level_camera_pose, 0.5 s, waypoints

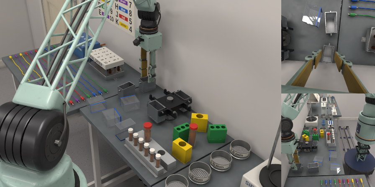R 40 824 1454, 0 100 1, -52 -1 86, 56. Camera 913, 0 54 84, 100 -1 0
R510706614500600501448499586056

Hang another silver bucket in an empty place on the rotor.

R510706613500600501448499586036
